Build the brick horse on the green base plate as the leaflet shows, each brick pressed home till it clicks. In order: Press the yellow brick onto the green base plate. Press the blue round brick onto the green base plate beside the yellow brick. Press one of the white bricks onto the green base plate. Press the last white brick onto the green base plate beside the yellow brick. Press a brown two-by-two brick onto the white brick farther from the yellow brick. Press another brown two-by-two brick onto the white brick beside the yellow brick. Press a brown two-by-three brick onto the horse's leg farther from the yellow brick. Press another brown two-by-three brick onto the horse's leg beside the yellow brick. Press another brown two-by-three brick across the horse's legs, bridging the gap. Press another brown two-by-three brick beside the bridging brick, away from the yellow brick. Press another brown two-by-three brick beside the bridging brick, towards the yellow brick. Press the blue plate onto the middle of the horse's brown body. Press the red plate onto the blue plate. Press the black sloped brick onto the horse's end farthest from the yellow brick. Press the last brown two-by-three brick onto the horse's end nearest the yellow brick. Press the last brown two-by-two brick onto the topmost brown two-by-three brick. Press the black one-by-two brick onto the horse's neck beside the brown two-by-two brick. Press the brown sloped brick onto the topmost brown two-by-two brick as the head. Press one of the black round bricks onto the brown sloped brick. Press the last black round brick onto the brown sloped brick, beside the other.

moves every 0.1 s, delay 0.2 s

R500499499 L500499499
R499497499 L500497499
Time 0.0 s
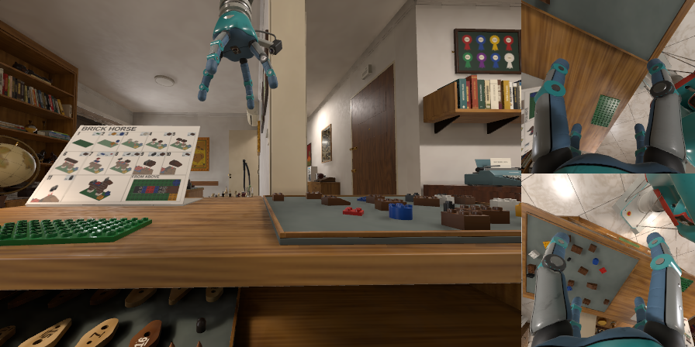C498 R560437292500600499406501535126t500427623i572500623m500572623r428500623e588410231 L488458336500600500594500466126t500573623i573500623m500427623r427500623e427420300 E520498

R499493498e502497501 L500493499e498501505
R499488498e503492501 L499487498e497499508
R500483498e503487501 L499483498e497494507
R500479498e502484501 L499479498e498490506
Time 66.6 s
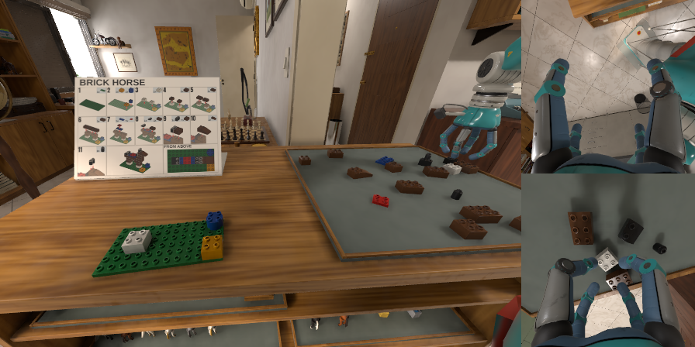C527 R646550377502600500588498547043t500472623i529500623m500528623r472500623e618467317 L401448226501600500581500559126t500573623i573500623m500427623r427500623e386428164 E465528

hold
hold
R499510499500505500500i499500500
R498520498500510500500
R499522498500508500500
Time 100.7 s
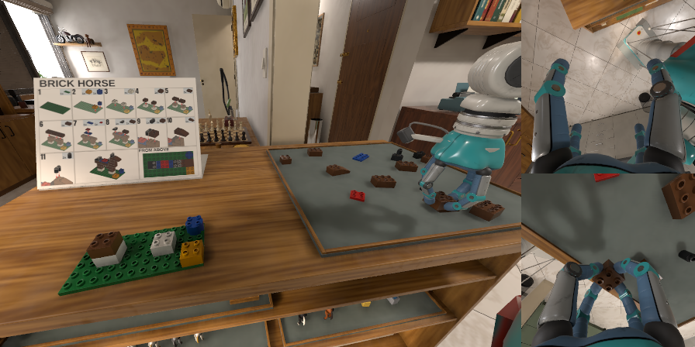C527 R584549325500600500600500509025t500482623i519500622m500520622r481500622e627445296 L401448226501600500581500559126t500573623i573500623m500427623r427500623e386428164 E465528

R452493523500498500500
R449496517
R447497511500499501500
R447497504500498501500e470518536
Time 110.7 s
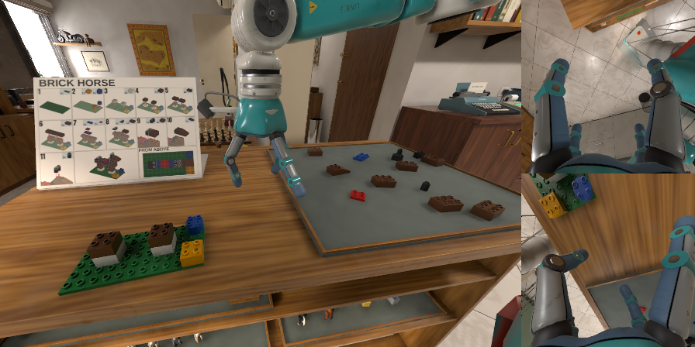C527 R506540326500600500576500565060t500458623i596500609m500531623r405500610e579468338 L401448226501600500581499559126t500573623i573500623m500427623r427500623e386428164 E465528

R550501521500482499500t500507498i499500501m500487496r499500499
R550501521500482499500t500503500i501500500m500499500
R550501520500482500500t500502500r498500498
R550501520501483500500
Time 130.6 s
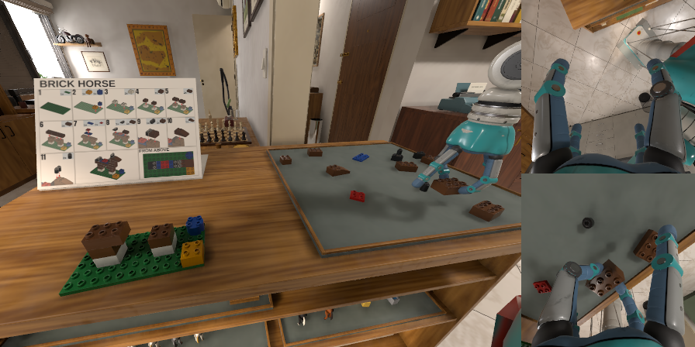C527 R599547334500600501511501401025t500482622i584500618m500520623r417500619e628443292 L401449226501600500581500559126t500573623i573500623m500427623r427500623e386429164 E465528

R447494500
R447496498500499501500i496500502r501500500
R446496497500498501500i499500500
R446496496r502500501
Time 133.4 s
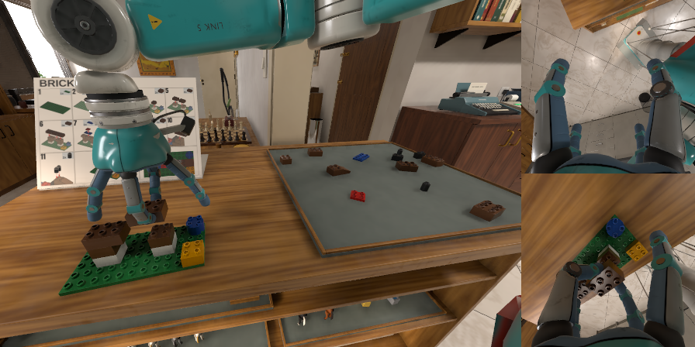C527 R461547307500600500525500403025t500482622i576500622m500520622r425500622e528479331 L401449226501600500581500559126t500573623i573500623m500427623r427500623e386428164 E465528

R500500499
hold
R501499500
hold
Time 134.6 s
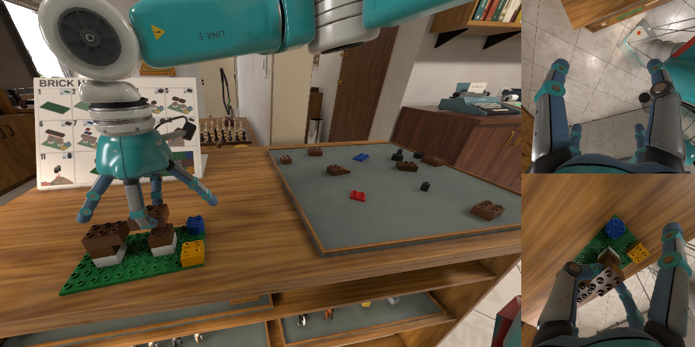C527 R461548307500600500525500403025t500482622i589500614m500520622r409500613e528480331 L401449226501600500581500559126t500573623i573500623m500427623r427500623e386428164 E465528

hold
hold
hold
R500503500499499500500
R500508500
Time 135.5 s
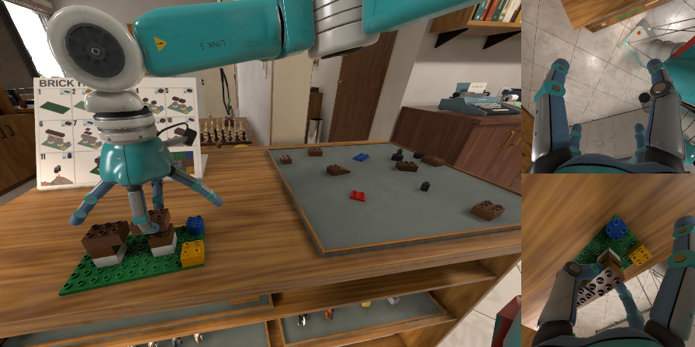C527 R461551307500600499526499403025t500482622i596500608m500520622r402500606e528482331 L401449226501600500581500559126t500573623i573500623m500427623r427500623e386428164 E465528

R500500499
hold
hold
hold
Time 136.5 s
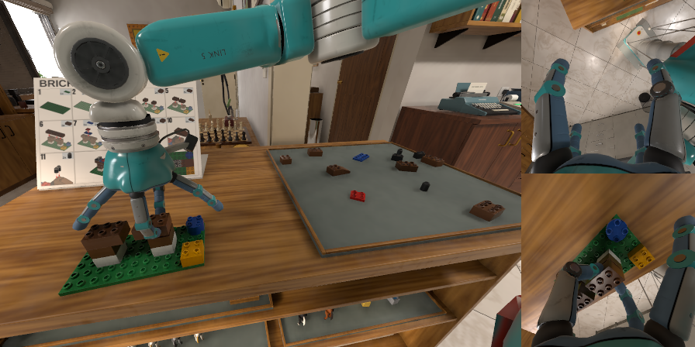C527 R460553307499600499526499403024t500482622i596500608m500520622r402500606e528483330 L401449226501600500581500559126t500573623i573500623m500427623r427500623e386428164 E465528

R501511499
R501512500
R501510500
R501504500499500499500
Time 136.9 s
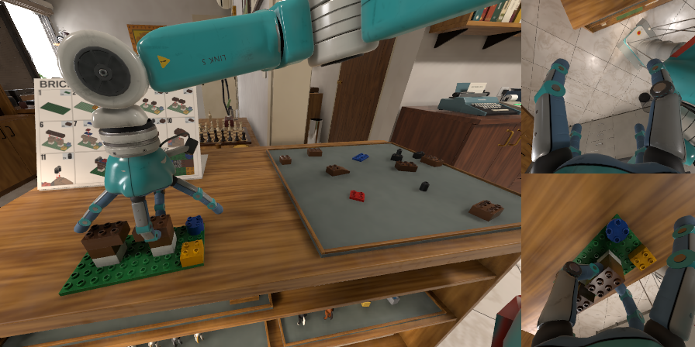C527 R460554307499600499526500403024t500482622i596500608m500520621r402500606e527484331 L401449226501600500581500559126t500573623i573500623m500427623r427500623e386428165 E465528

R501499500
R501498500
hold
hold
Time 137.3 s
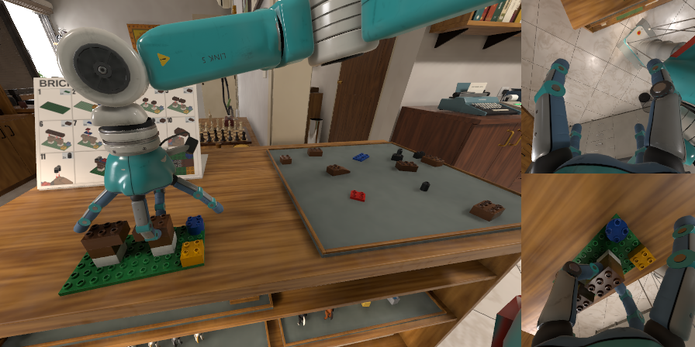C527 R461553307500600499526499403025t500481622i596500608m500519621r402500606e528484330 L401449226501600500581500559126t500573623i573500623m500427623r427500623e386428164 E465528

Rt500515492i501500499m500477487
Rt500501500i501500500m500499500
Rt500499500i501500500m500501500
Rt500498500i499500500m500502500
Rt500497500i500500499m500503500
Rt500494500i499500500m500505500r500500501
Rt500494500m500506501r501500501
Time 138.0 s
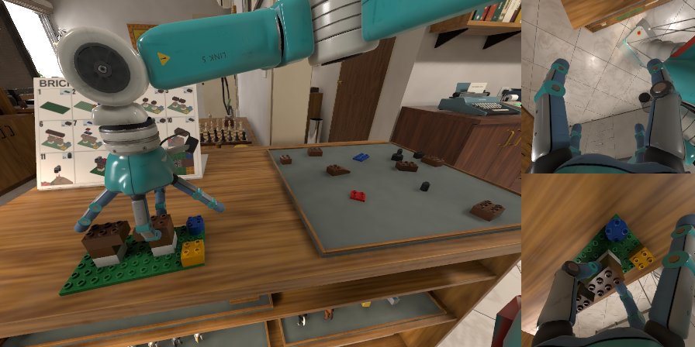C527 R461553307500600499526499403030t500479623i596500609m500522622r402500606e528484330 L401449226501600500581500559126t500573623i573500623m500427623r427500623e386428164 E465528

Ri500500501m500504501r502500502
Ri501500500
hold
R500496499r502500502
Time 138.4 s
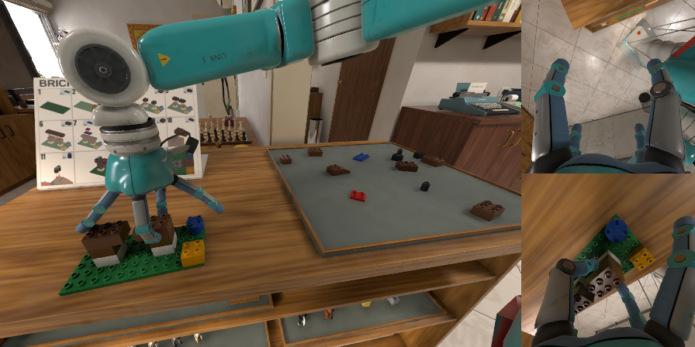C527 R461554307500600499526499403041t500473623i596500608m500527623r404500609e528484330 L401449226501600500581500559126t500573623i573500623m500427623r427500623e386428164 E465528

R500492499
R501484500r498500498
R503475501
R513471505
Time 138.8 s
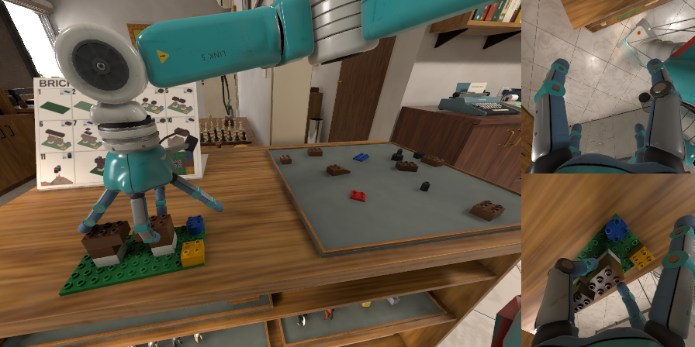C527 R461552306500600498526498403042t500472623i596500608m500528623r406500611e528482331 L401449226501600500581500559126t500573623i573500623m500427623r427500623e386428164 E465528

R530472510500499500500
R544479516
R551488518501499500500e551487515
R552494518501499500500m500501500e552489511
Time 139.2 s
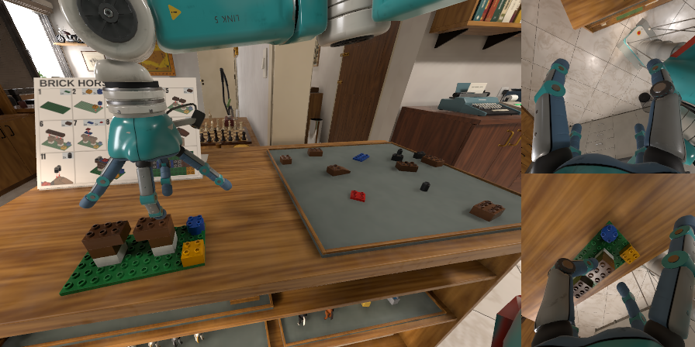C527 R469540310500600499527499404042t500472623i596500609m500528623r406500610e540475336 L401449226501600500581499559126t500573623i573500623m500427623r427500623e386428164 E465528

R553498518e554490507
R553500518500498499500e555493503
R553500517e554493499
R553501516500498499500
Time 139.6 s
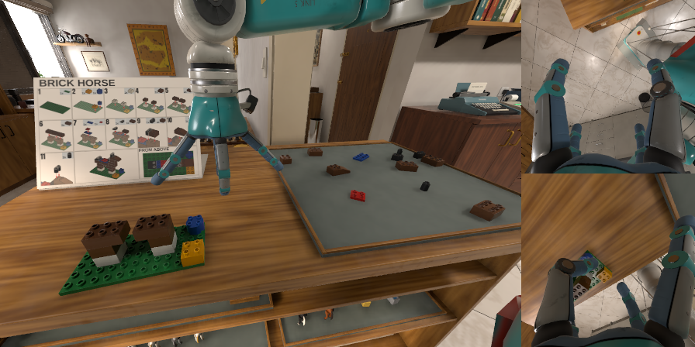C527 R492538318499600499528500404042t500472623i596500609m500528623r406500610e563471339 L401448226501600500581499559126t500573623i573500623m500427623r427500623e386428164 E465528

R553501515
R553500515501498500500
R554501514
R554501512500499499500
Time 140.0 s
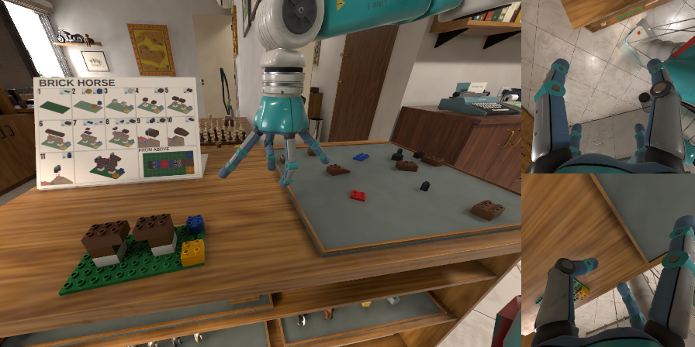C527 R512539325500600499530499405043t500472623i596500609m500528623r406500610e581468337 L401448226501600500581499559126t500573623i573500623m500427623r427500623e386428164 E465528

R554501511500498499500
R555501510
R555502509500498500500
R555502508500498500500
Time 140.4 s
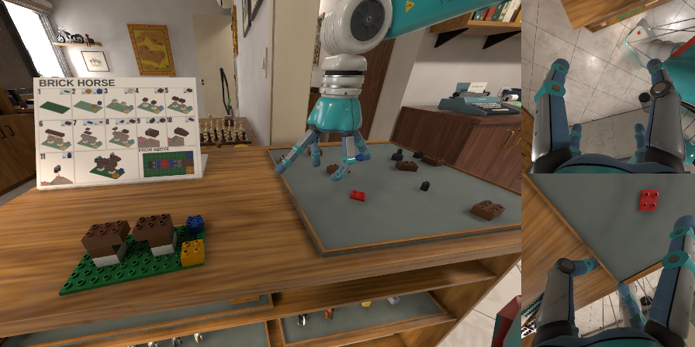C527 R538540331500600500533500406043t500472623i596500609m500528623r406500610e609461324 L401448226501600500581499559126t500573623i573500623m500427623r427500623e386428164 E465528

R555501506
R555501504500499499500
R556501503500498499500
R556501501501498500500
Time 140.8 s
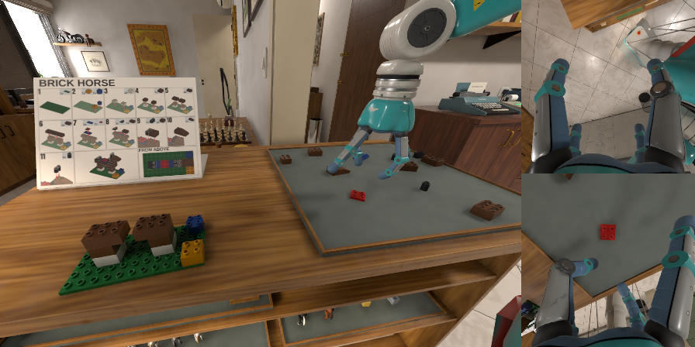C527 R562541334500600500535500406043t500472623i596500609m500528623r406500610e622452308 L401448226501600500581500559126t500573623i573500623m500427623r427500623e386428164 E465528

R556500499501498500500
R556500497e511485467
R555500495500499500500
R554501493500498500500
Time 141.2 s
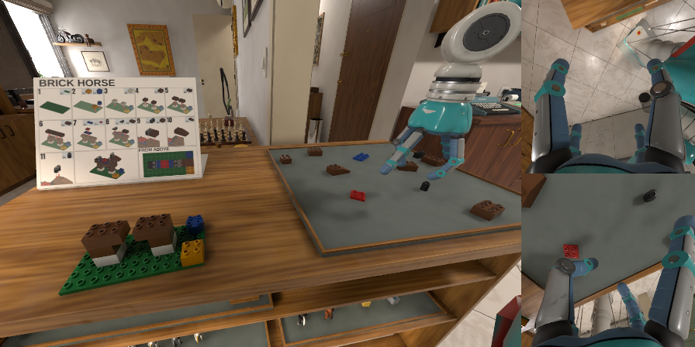C527 R583542335500600500537500407043t500472623i596500609m500528623r406500610e627445296 L401448226501600500581500559126t500573623i573500623m500427623r427500623e386428164 E465528

R555502491
R550506490
R542510490500499500500
R531513492
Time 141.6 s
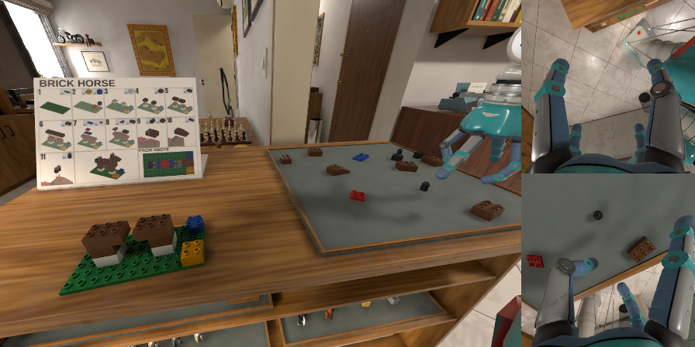C527 R609543331500600500539500408043t500472623i596500609m500529623r406500610e630439282 L401449226501600500581500559126t500573623i573500623m500427623r427500623e386428164 E465528

R518515495
R508513498
R503508499
R500503500
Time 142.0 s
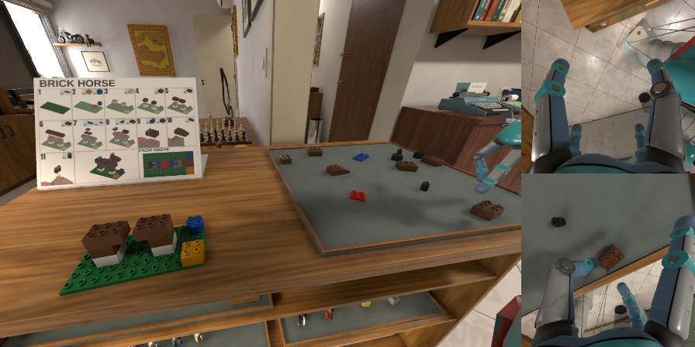C527 R621549328500600500540500408043t500472623i596500609m500529623r406500610e630440283 L401448226501600500581500559126t500573623i573500623m500427623r427500623e386428164 E465528

hold
hold
hold
R500510499m500499500
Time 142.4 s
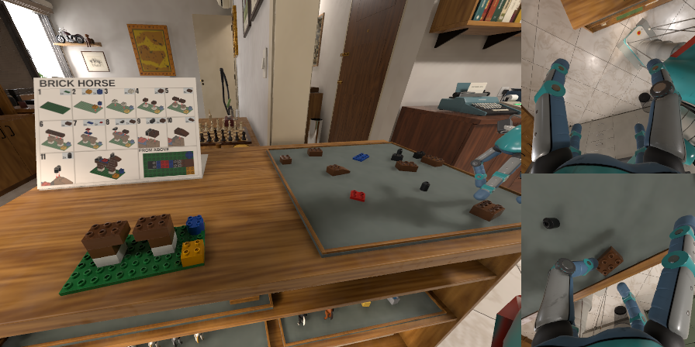C527 R621551328500600500540500408043t500472623i596500609m500529623r406500610e630440284 L401448226501600500581500559126t500573623i573500623m500427623r427500623e386428164 E465528

R499520499
R500522500
R500517501
R500512499
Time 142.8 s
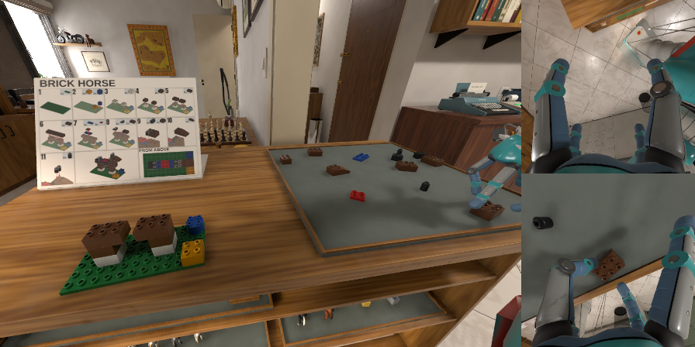C527 R621558328500600500540500408042t500472623i596500609m500528623r406500610e629443289 L401448226501600500581500559126t500573623i573500623m500427623r427500623e386428164 E465528

R500507499
hold
R500500500
hold
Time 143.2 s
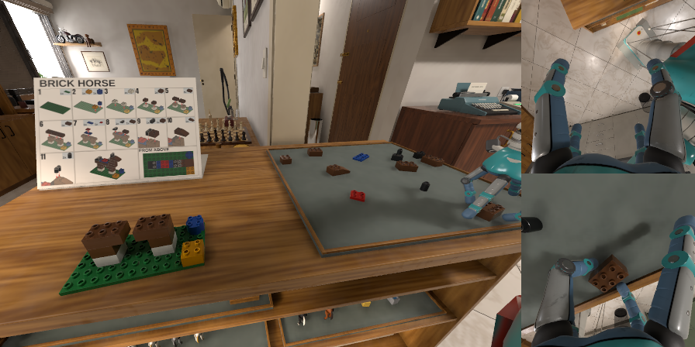C527 R621562328500600500540500408042t500472623i596500609m500528623r406500610e629445293 L401448226501600500581500559126t500573623i573500623m500427623r427500623e386428164 E465528

hold
Rt500503500m500496500r498500498
Rt500504500m500495500
hold
Rt500504500m500495500
Rt500504500m500495500
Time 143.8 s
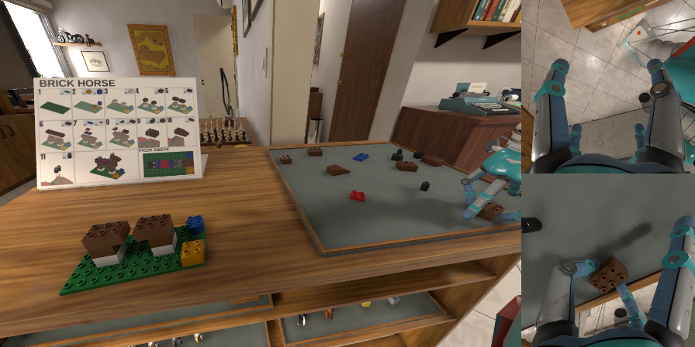C527 R621562328500600500540500408035t500476623i596500609m500524623r406500611e629445293 L401449226501600500581500559126t500573623i573500623m500427623r427500623e386428164 E465528

Rm500495500
Rt500504500m500497500
Rt500510495i498500502m500484492r499500499
Rt500521488i495500504m500469480r501500501
Rt500529480m500460466r504500503
R500498500t500528481i495500504m500461468r505500504
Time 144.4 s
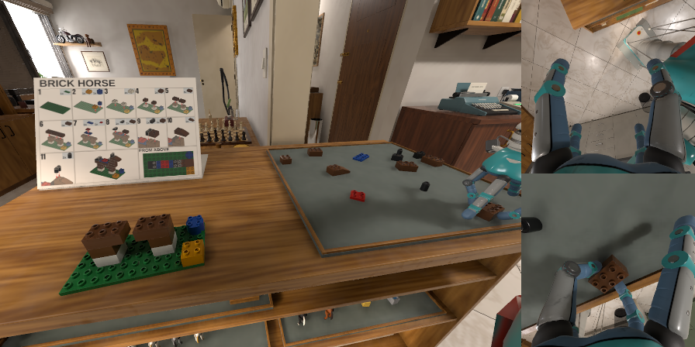C527 R621562328500600500540500408027t500480623i596500609m500520623r406500611e629445293 L401449226501600500581500559126t500573623i573500623m500427623r427500623e386428164 E465528

R500496500i495500504r506500504
R500492500i495500504r505500504e503498492
R500484499i494500504r505500504
R499476500i494500504r505500503
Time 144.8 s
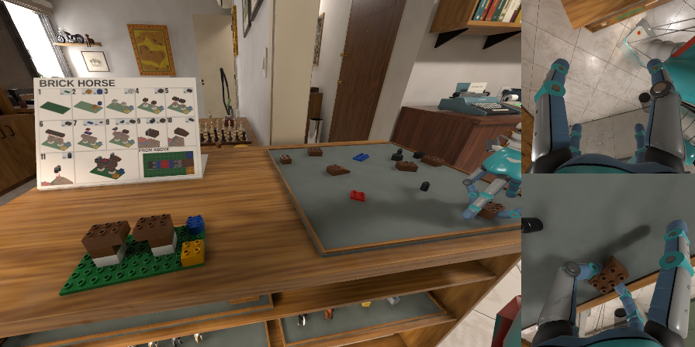C527 R621561328500600500540500408025t500481622i590500614m500519622r412500615e629445291 L401448226501600500581500559126t500573623i573500623m500427623r427500623e386428164 E465528

R490469502i495500503r502500502
R477467505i495500503r501500501
R463474508500501500500i496500502r502500501
R453483510
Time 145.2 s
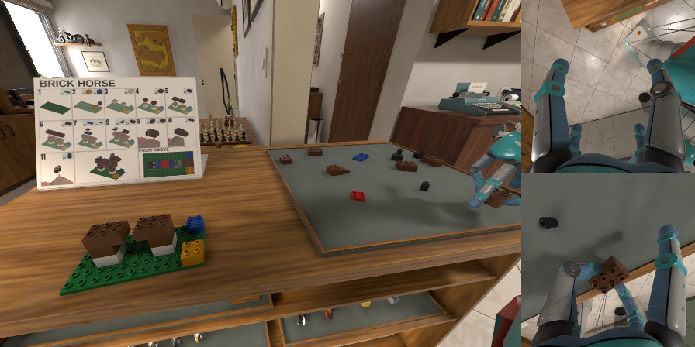C527 R617550329500600500540500408025t500481622i583500618m500519622r417500618e630440284 L401449226501600500581500559126t500573623i573500623m500427623r427500623e386428164 E465528

R448491510499501500500i497500502r501500500
R446495509500501500500i497500502r501500500
R446496506500501500500r502500501
R445496504500502501500i499500500r504500502
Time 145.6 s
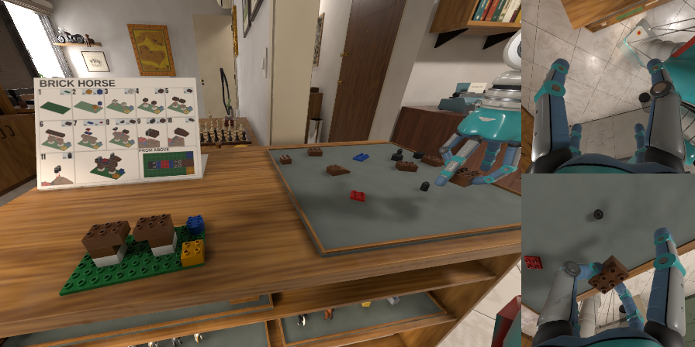C527 R597544333500600500538500408025t500481622i580500620m500519622r419500619e629442291 L401449226501600500581500559126t500573623i573500623m500427623r427500623e386428164 E465528

R445495502
R446494500500501500500
R446494498500502500500i499500500m500461469r503500501
R446493497i497500501
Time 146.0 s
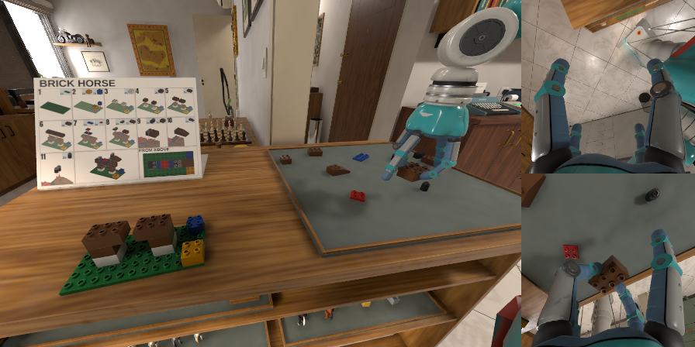C527 R573542335500600500537500407025t500481622i578500621m500519622r422500621e624450304 L401449226501600500581500559126t500573623i573500623m500427623r427500623e386428164 E465528

R446493495500502501500e472518536
R446492493
R447491492500501500500
R447492491500502500500
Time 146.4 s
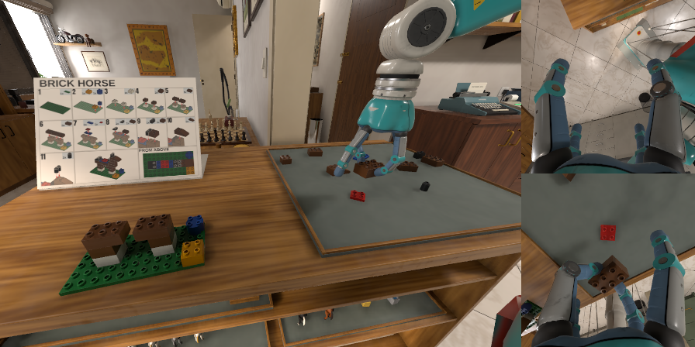C527 R550540333500600500534500406025t500481622i576500622m500519622r424500622e613458320 L401448226501600500581500559126t500573623i573500623m500427623r427500623e386428164 E465528

R447492490
R447492488500502501500
R448492487e448508522
R448492486499502500500
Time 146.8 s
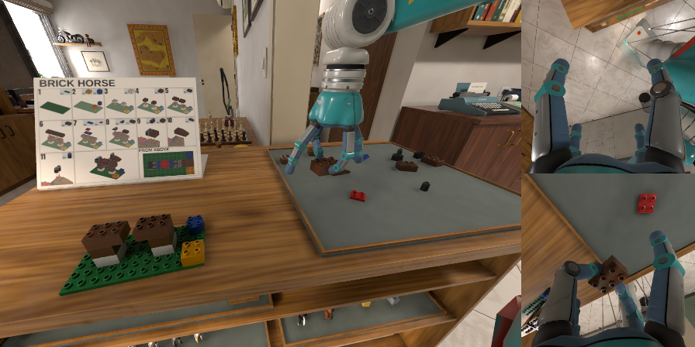C527 R527537329500600500532500405025t500481622i575500622m500519622r424500622e594464332 L401449226501600500581500559126t500573623i573500623m500427623r427500623e386428164 E465528

R448492485
R448493484500501500500
R449493483500501501500
R449494482500502501500
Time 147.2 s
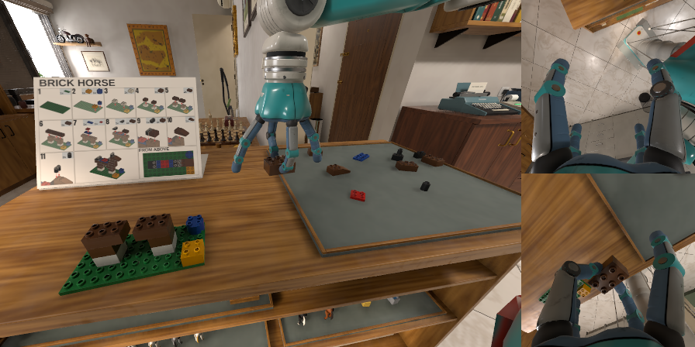C527 R504534323500600500530500405025t500481622i575500622m500519622r424500622e570467339 L401448226501600500581500559126t500573623i573500623m500427623r427500623e386428164 E465528

R449495482
R449496481500501500500
R449497480500501500500
R450499480
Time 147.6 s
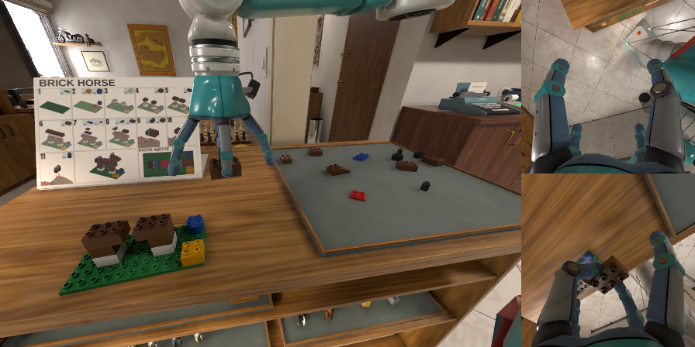C527 R484532317500600500528500404025t500481622i575500622m500519622r424500622e553469339 L401448226501600500581500559126t500573623i573500623m500427623r427500623e386428164 E465528

R452503481500501501500
R456507483
R466513487500501501500
R476518490
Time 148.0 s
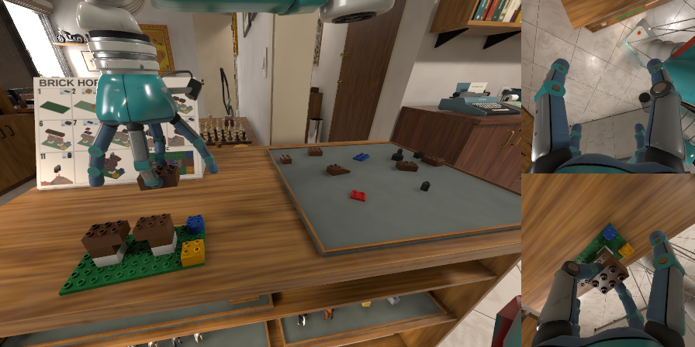C527 R462533308500600500526500404025t500481622i575500622m500519622r424500622e530471333 L401448226501600500581500559126t500573623i573500623m500427623r427500623e386428164 E465528

R488518494
R496514498
R500508500
R501504500
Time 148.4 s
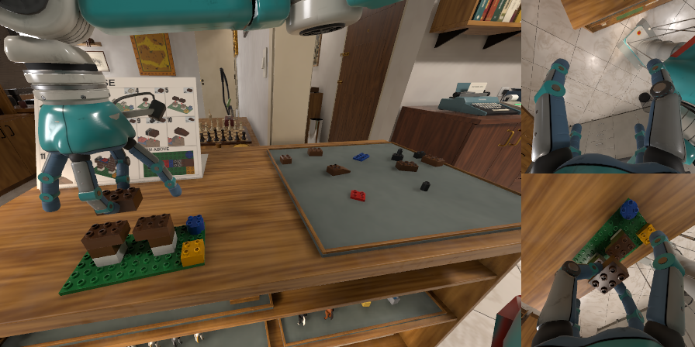C527 R451541304500600500526500403025t500481622i575500622m500519622r424500622e519477326 L401448226501600500581500559126t500573623i573500623m500427623r427500623e386428164 E465528

hold
hold
hold
hold
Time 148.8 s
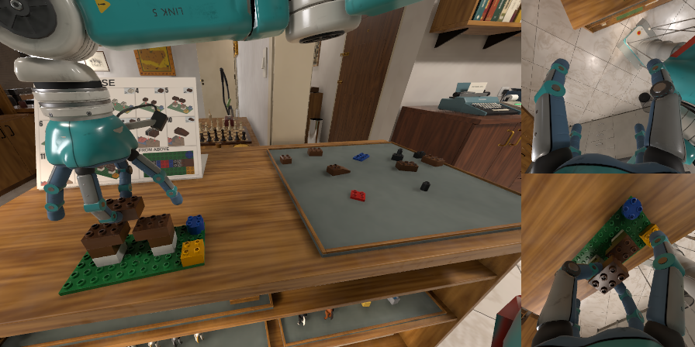C527 R451543304500600500526500403025t500481622i575500622m500519622r424500622e520477326 L401448226501600500581500559126t500573623i573500623m500427623r427500623e386428164 E465528

hold
R500503499501501499500
R500507499501501498500
R501509499
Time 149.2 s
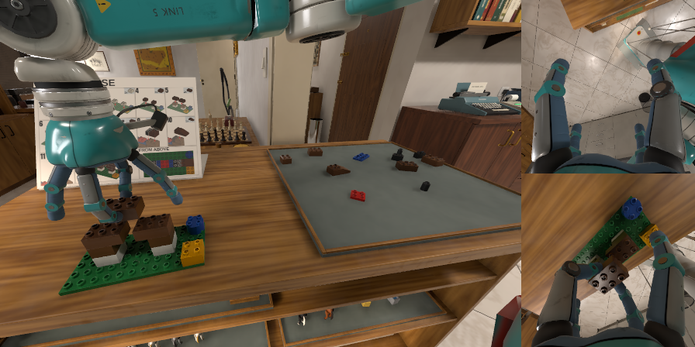C527 R451543304500600500525500403025t500481622i575500622m500519622r424500622e519478326 L401448226501600500581500559126t500573623i573500623m500427623r427500623e386428164 E465528

R501508500
R501505500
R501502499
R500500499
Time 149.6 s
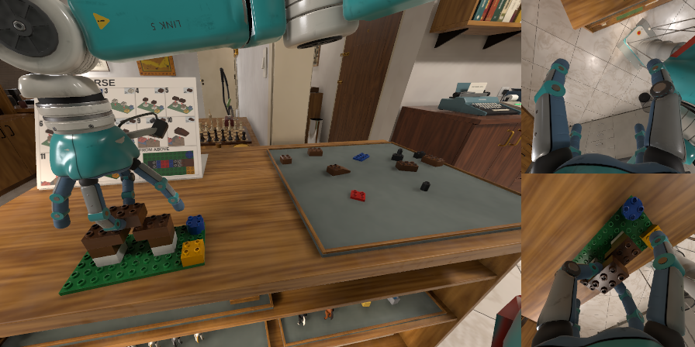C527 R451547304501600501525500403025t500481622i575500622m500519622r424500622e518480325 L401448226501600500581500559126t500573623i573500623m500427623r427500623e386428164 E465528

hold
hold
hold
hold
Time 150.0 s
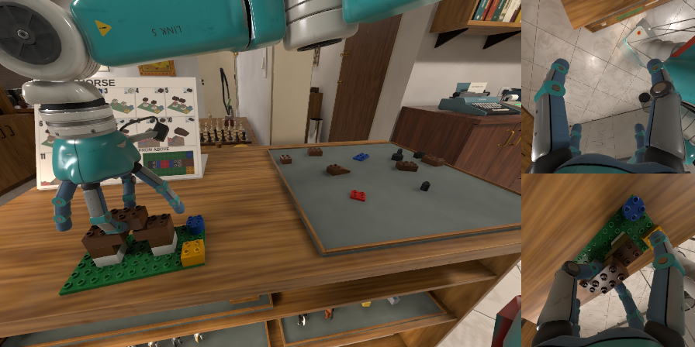C527 R451547304501600501525500403025t500481622i575500622m500519622r424500622e518480325 L401448226501600500581500559126t500573623i573500623m500427623r427500623e386428164 E465528

R500501499
R500502499
R501506500
R501510500
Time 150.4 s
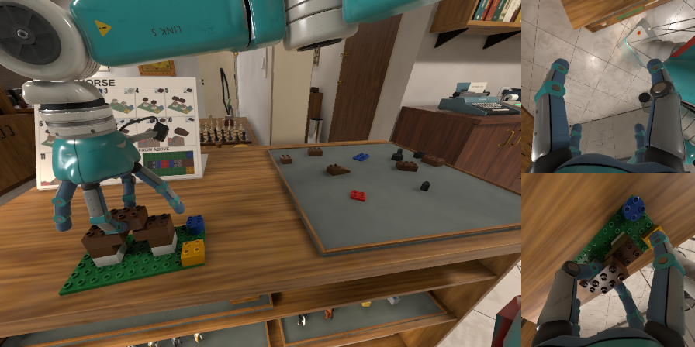C527 R451548304501600501525500403025t500481622i575500622m500519622r424500622e518480325 L401448226501600500581500559126t500573623i573500623m500427623r427500623e386428164 E465528

R501511499
R501511499
hold
hold
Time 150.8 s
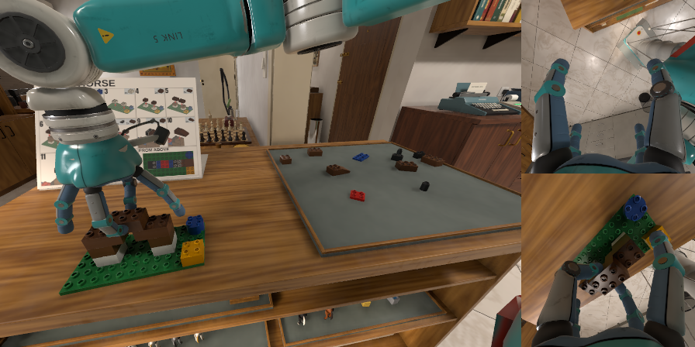C527 R451549304501600501525501403024t500481621i575500622m500519622r424500622e518481325 L401448226501600500581500559126t500573623i573500623m500427623r427500623e386428165 E465528

R501505500
R501499500
R501499500
hold
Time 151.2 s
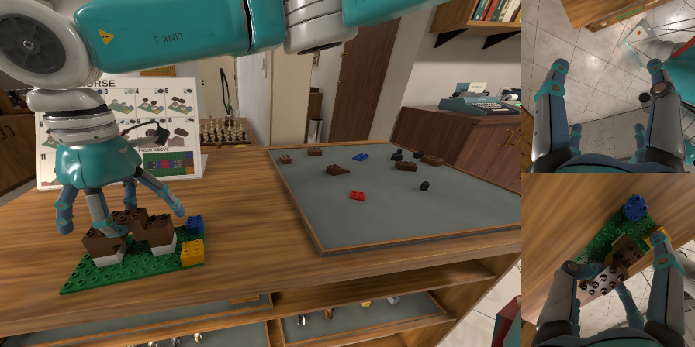C527 R451549304501600501525500403024t500481621i575500622m500519622r424500622e518480325 L401448226501600500581500559126t500573623i573500623m500427623r427500623e386428164 E465528

hold
hold
Rt500521488m500468479
Rt500508497m500488495
Rt500499500m500501500
